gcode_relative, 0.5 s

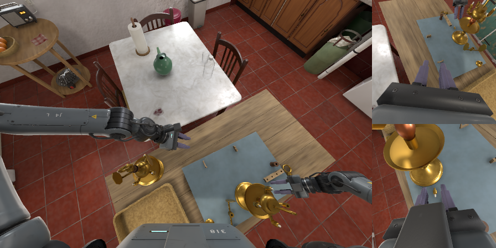R 141 -480 106, -13 71 -70, 98 19 0, 35. L 340 -2 303, -6 -70 -71, -100 9 -1, 29. Base. Head 0 69. Camera 216 0 853, 36 0 -93, 0 -100 0

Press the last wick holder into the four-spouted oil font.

T1 G91 G1 X-4.8 Y-6.3 Z-19.7 A0.3 B0.1 C-1.8 S34.6
